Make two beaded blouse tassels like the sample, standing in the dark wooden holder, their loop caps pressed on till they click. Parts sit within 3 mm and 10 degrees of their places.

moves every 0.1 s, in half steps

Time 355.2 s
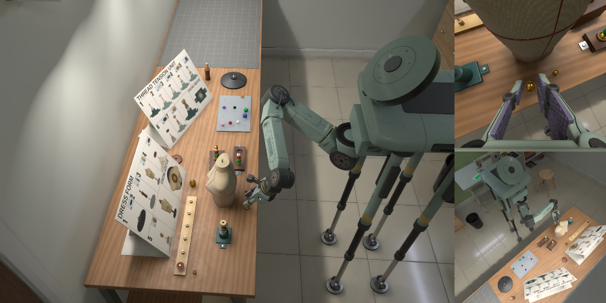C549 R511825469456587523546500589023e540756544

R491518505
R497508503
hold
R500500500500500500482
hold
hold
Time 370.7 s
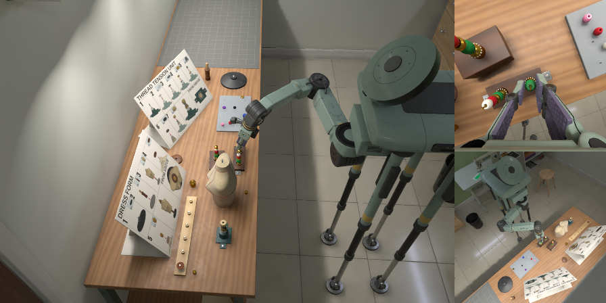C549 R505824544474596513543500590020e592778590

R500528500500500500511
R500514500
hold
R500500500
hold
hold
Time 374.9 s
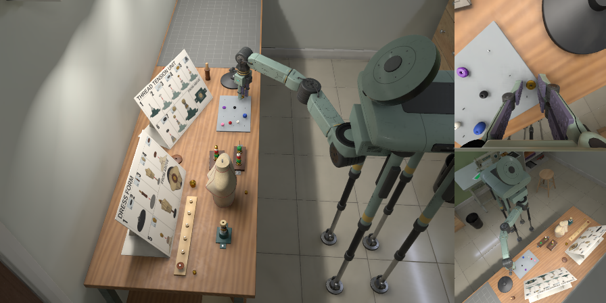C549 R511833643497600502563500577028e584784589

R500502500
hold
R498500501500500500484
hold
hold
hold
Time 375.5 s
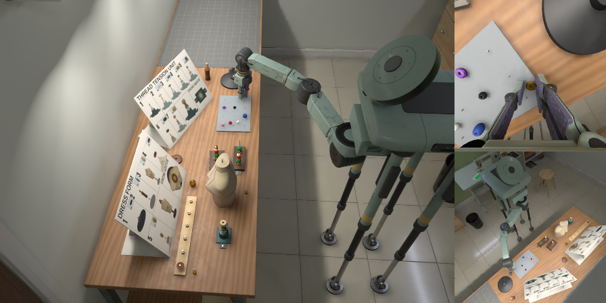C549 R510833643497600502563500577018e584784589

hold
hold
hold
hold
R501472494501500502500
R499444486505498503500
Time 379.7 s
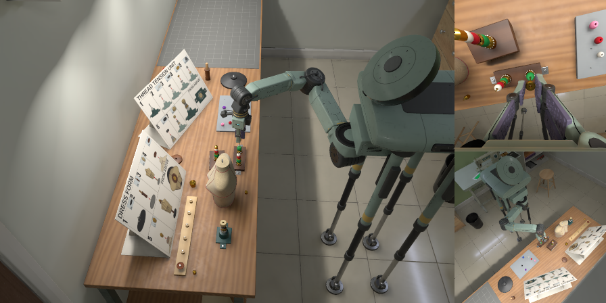C549 R504812545497600501527500596017e584767585

R500512500
R502510499
hold
hold
hold
R498524501
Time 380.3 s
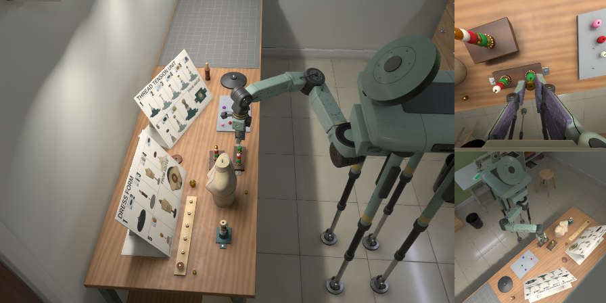C549 R504814545497600501527500596017e584768586

R498548501
R500550500
R500536500498500501510
R500516500
hold
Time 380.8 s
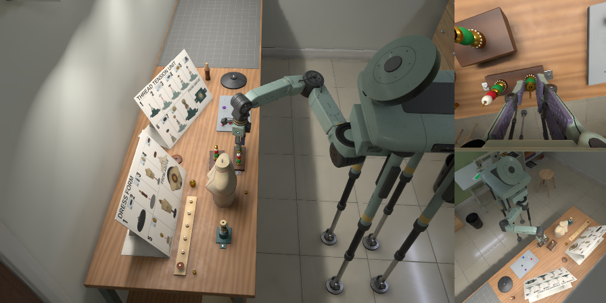C549 R504823545497600500527501596025e585772587

hold
hold
hold
R500470500
R500440503
R496426521503500503500
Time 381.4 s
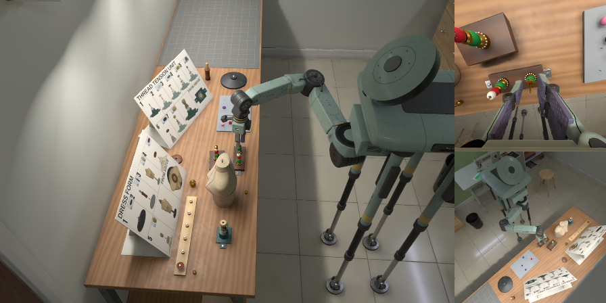C549 R503817545496600500527501596028e585770586

R491432546502500506500
R486460575502498509500
R482490595502496509500
R480512609502494509500
R479520604503490507500
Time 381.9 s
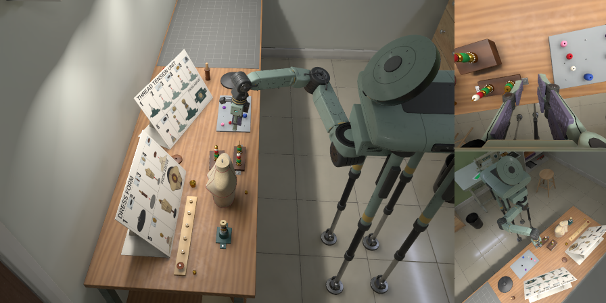C549 R500809565490599502524501597027e591769588

R478528603503488507500
R477536599503488507500
R479542592503490507500
R482542574504492505500
R489540550501494502500
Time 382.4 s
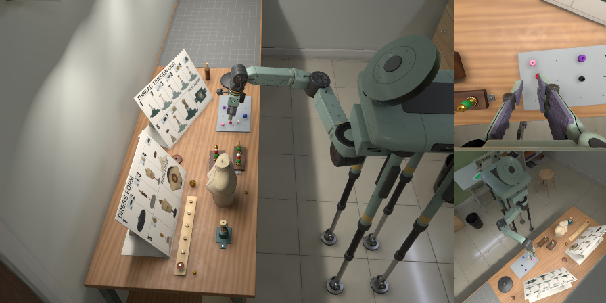C549 R495818589484599502515500599028e593776590

R493538529500494500500
R497528513
R501518502
R502510499
R502508499
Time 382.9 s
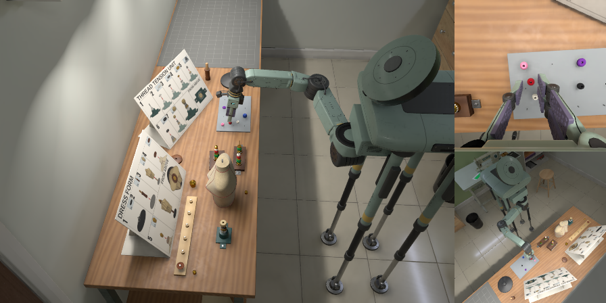C549 R494824593484599502512500599028e593780591

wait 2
R500500500
hold
R500502500
R501516502
R501532502
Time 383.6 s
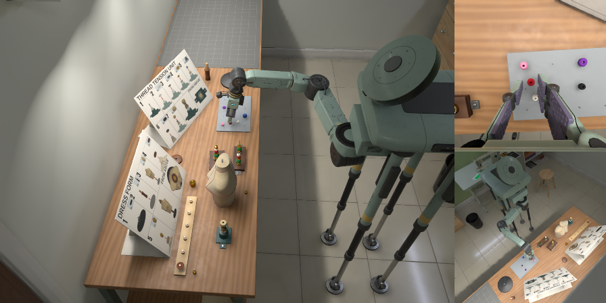C549 R494826593484599502512500599028e593781591

R501536502
R500528500
R502516499
R502508499
hold
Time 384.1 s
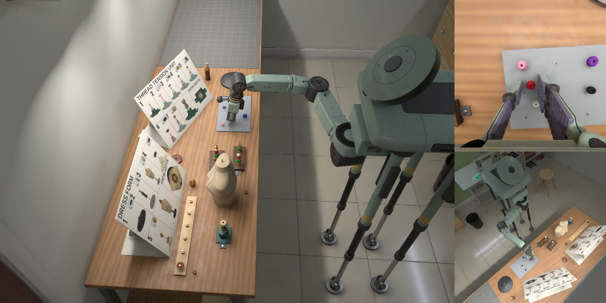C549 R494832593484599502512500599027e594784591

hold
R500500500500500500484
hold
hold
hold
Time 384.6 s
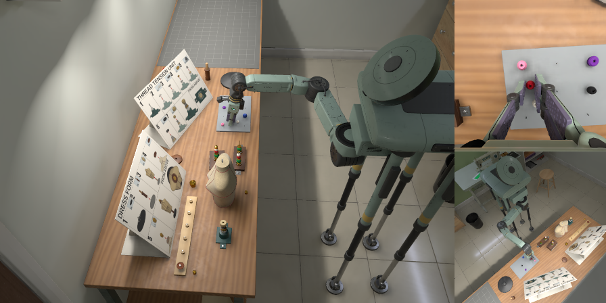C549 R494832593484599502512500599016e594784592

hold
hold
R500500500500500500495
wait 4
R499472498
R502444493501502502500
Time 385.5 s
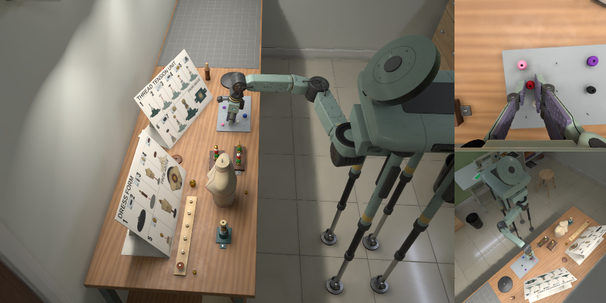C549 R494831593484599502512500599016e594783591

R509428467504502505500e509470498
R516432441507502505500
R519440425
R521446418501502502500
R522454410
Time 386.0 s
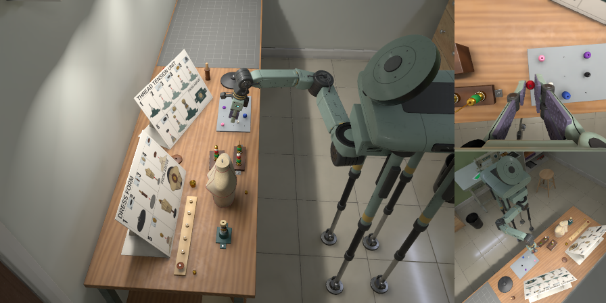C549 R498813578480598506514497599016e597774590

R522462407
R523468404497498500500
R526474405496498498500
R525482413496496495500
R519490422495494494500
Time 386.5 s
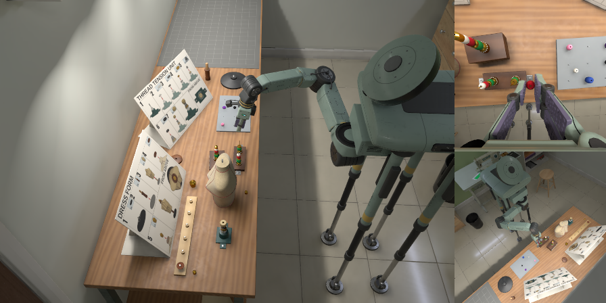C549 R505805554481598505513497599016e595767588

R515504442495494494500
R510514461495496494500
R505518481
R502516493
R503512500
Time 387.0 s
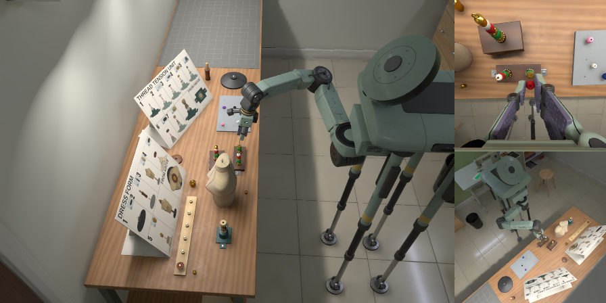C549 R507808544485599502510500599016e593767588

R503506500
hold
R500502500
hold
hold
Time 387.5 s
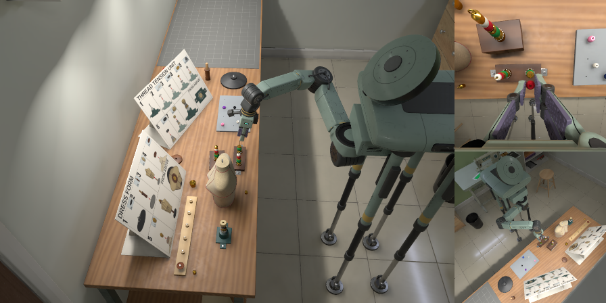C549 R507809545485599502510500599016e593768588

hold
R496502501
R490504500
R490506500
R492506499
R492506499
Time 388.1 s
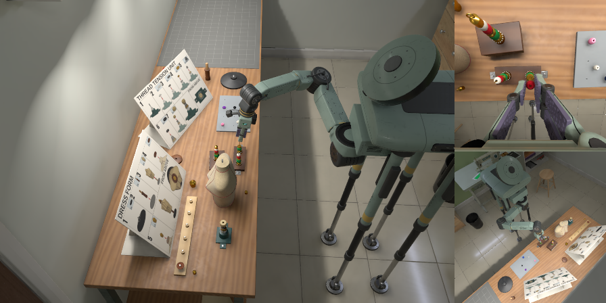C549 R506810545485599502510500599016e592768588

R493508501
R497512500
R500512500
hold
R500502500
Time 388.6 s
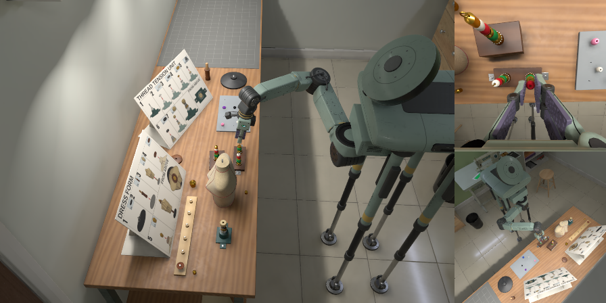C549 R505813545485599502510500599016e591769588

hold
hold
R500520500
R500538500
R500540500
R500528500500500500511
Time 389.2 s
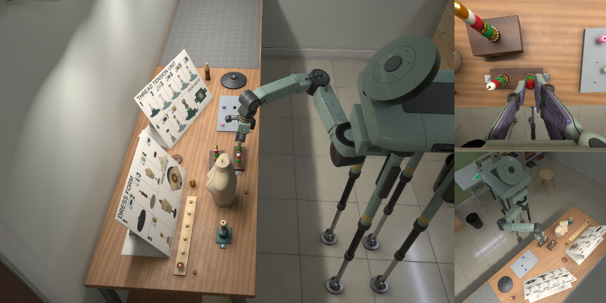C549 R505818545485599502510500599016e591772589

R500514500
hold
hold
hold
hold
R500470500
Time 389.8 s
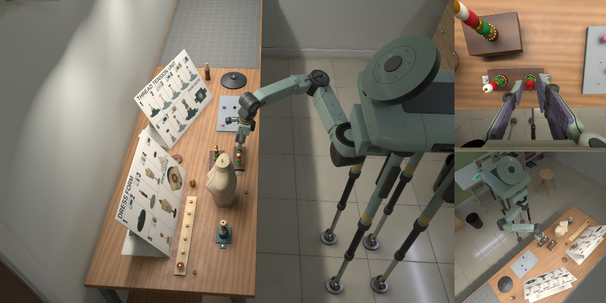C549 R505820545485599502510500599027e591773589

R501440504
R500432528503502503500
R498444561504504505500e524488501
R495470589504504502500
R495494602
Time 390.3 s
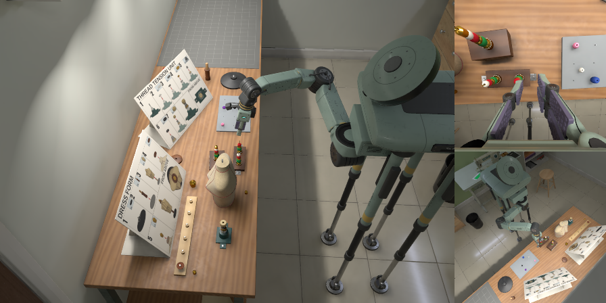C549 R504807556483598504512498599027e595768589

R493510609502502496500
R494518607502500493500
R496532603502498493500
R498542599499496493500
R499550588498496494500
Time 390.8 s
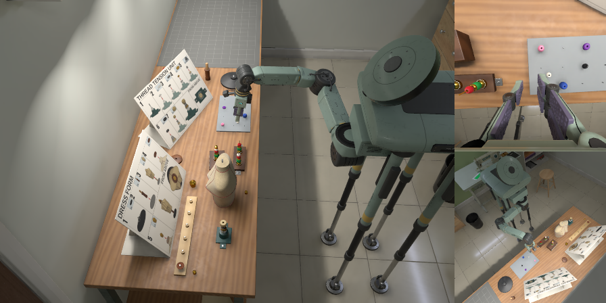C549 R503813583488599504511498599027e598773590

R498550574498498494500
R498544548498498494500
R499538527498498494500
R502528512
R503520503
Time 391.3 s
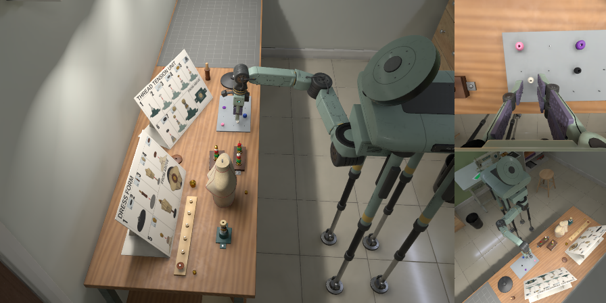C549 R503824595493600500509500600027e596779591

R503510500
R502506499500500500500
hold
hold
R502500499
hold
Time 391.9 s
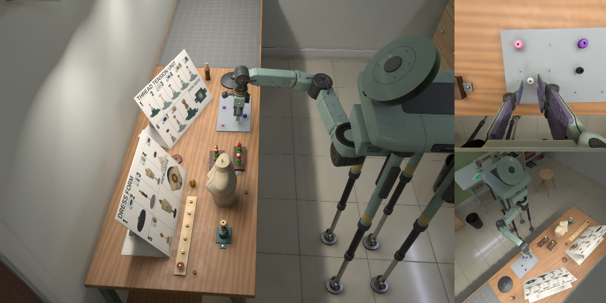C549 R504825595493600501509500600027e597780591

R500502500
R500516500
R500532500
R500536500
R500528500
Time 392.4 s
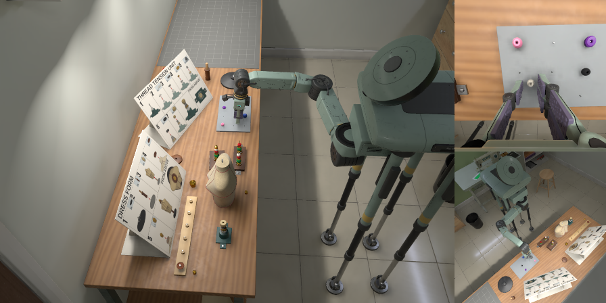C549 R504831595493600501509500600027e597782592

R500516500
R500508500
hold
hold
R500500500500500500483
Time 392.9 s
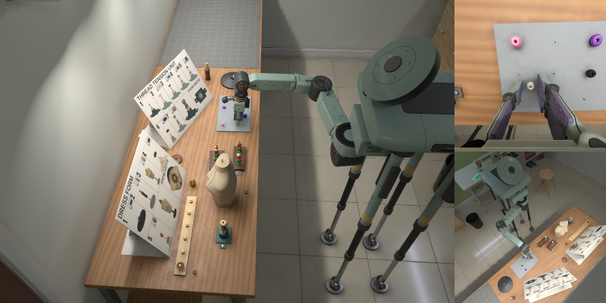C549 R504833595493600501509500600027e597783592

hold
hold
hold
hold
hold
hold
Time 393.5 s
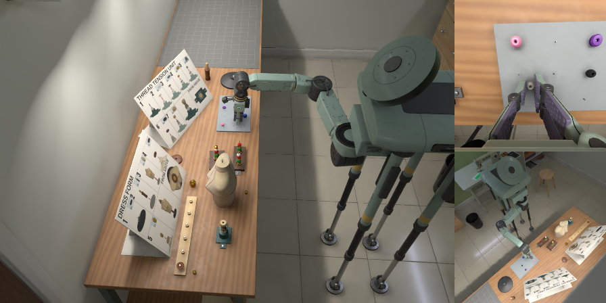C549 R504833595493600501509500600014e597783592

R500500500500500500496
R500500500500500500505
hold
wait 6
R502470499501500502500
R501442492503502503500
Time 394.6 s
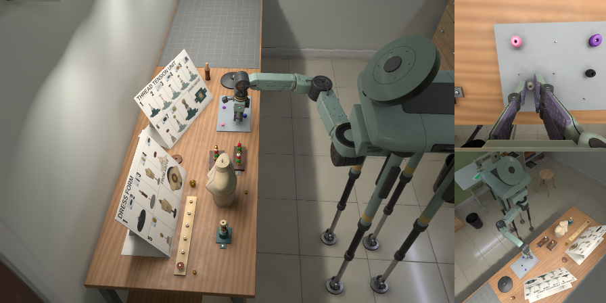C549 R504831594493600501509500600013e598782592

R503426469504502505500
R503428443505504506500
R506434425505504506500e506468495
R510446414503504503500
R508458406498504501500
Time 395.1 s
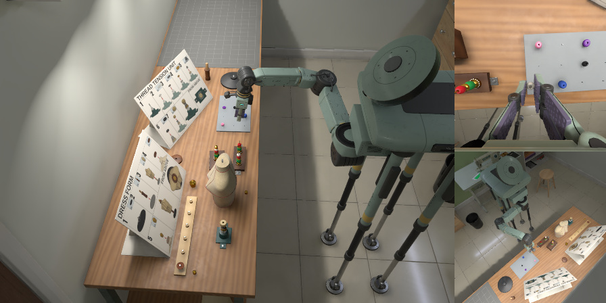C549 R505813580488599506512496599013e599773591

R505466401
R501472399
R502476401496500498500
R501482406495498497500
R501490422495496494500
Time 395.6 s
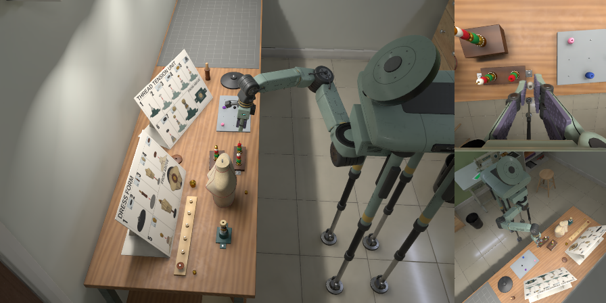C549 R506806554488599504513498599013e593766588

R498502440495494494500
R498512460495496494500
R501518482496498495500
R502516493
R503512500
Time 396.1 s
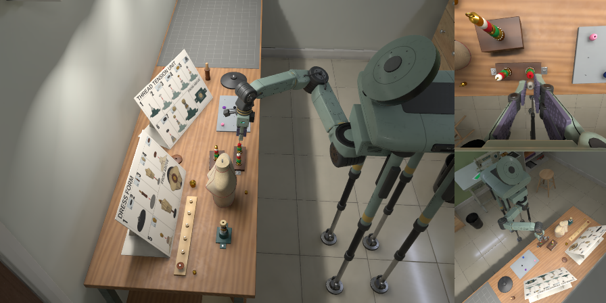C549 R506808545493600501510500599013e588766586

R503508500
hold
hold
hold
R498500501
R496504501
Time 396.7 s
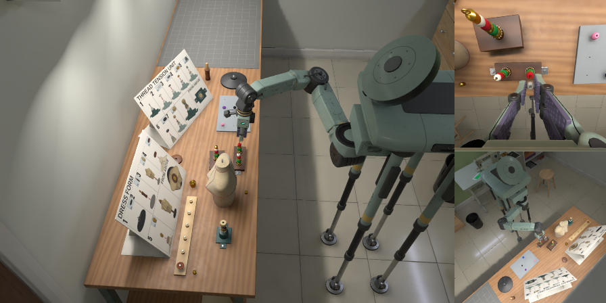C549 R506810545493600500510500599013e588767587

R492508499
R490508500
R490508500
R494508502
R497510500
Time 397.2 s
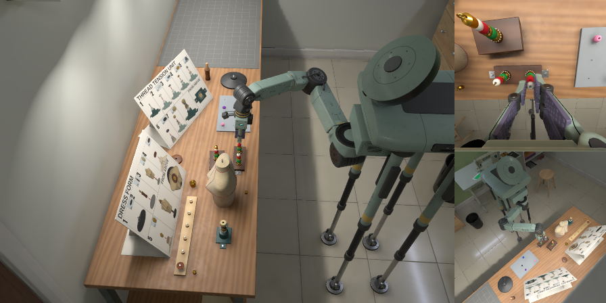C549 R504812545493600501510500599013e587768586

R500512500
hold
hold
hold
R500510500
R500520500
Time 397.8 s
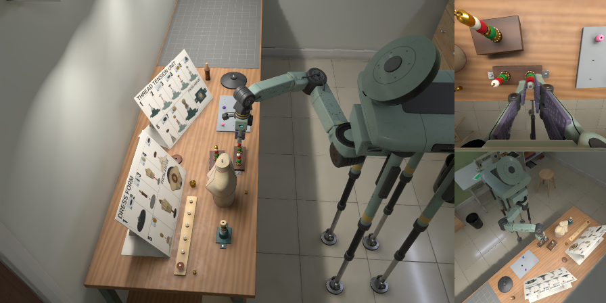C549 R504814545493600501510500599013e587769587

R500522500
R500516500500500500511
hold
hold
hold
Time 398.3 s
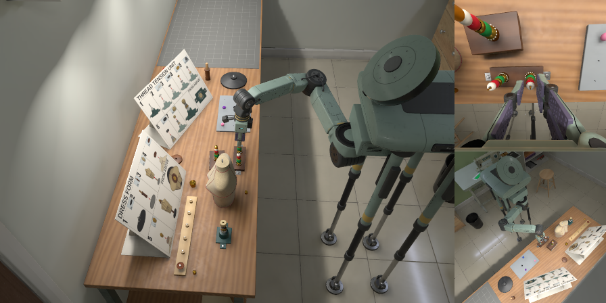C549 R504817545493600500510500599025e587770587

hold
hold
R500472500500498500500
R500448497501492502500
R504448486503480503500
R508468478505470503500
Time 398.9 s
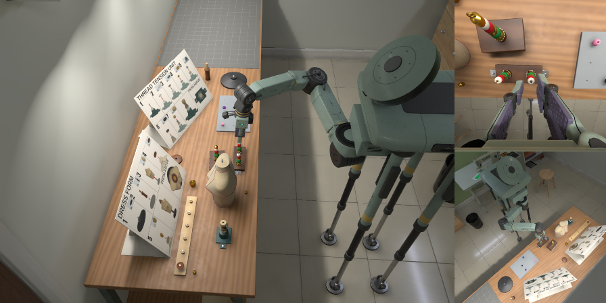C549 R505809544492600501503500600025e587767586

R509480472507464505500
R510488471507462505500
R510492471505462506500
R509494472507462505500e494512502
R509494472507462505500
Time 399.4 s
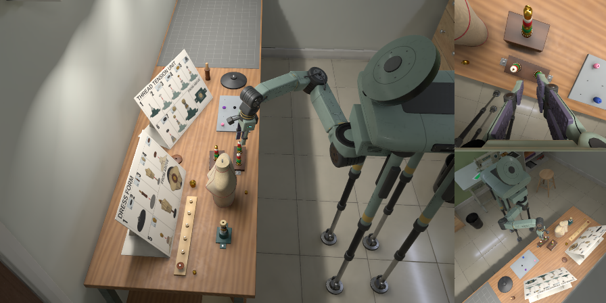C549 R507806536486599503470493595025e586767586

R509496472507464505500
R508498475507464505500
R508498475508462504500
R508498475507462502500
R508498475507462502500
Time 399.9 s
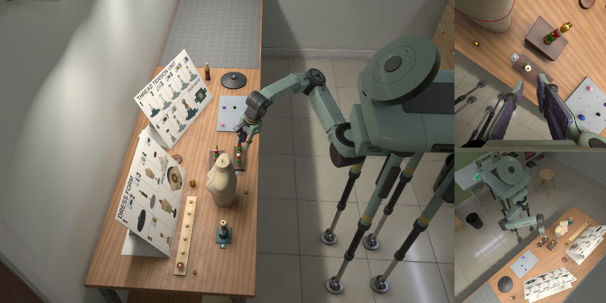C549 R509805529481598504440485579025e585769586

R507500477507462502500
R507500477508462501500
R507500477508462501500
R507500477507462502500
R507500477507462502500
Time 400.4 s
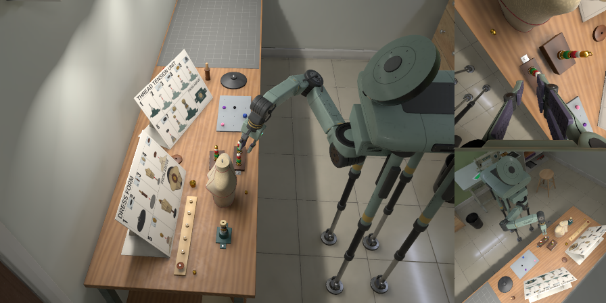C549 R511805523478597504417479552025e583770586

R505500478508464501500
R505502478508464501500
R505502478508462501500
R505502478508462501500
R506502479508462501500
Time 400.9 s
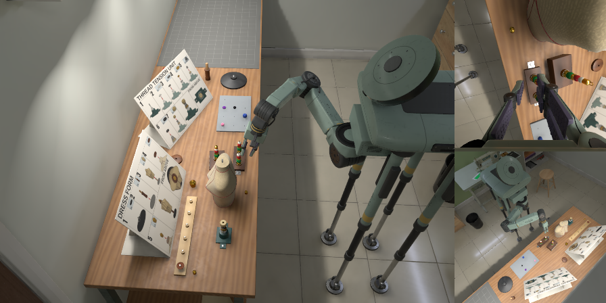C549 R513805517475597503405475520025e579772585

R505504478508462501500e501482494
R505506478508464501500e503476495
R506506479510464500500e496486495
R504506479508462501500
R504508479508462501500
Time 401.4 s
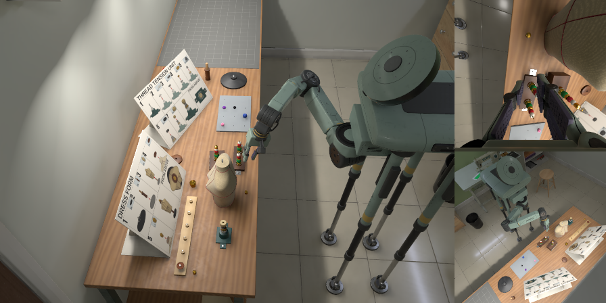C549 R514807512474596503405474484025e578769584

R502508480508464501500
R502508480510462500500
R501510479510462500500
R501512479510462500500
R501512479508462501500
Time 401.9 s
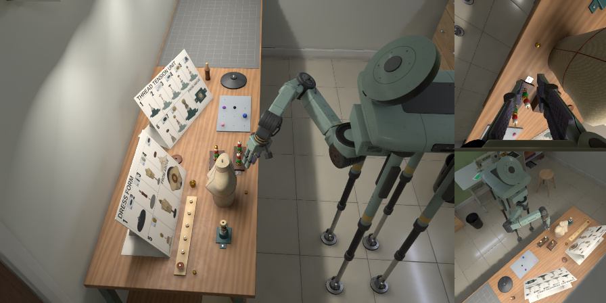C549 R514809506473596502416477451025e574771582

R501512479508462501500
R499512480510464500500
R498512478510464500500
R498512478510464500500
R498514478508462501500
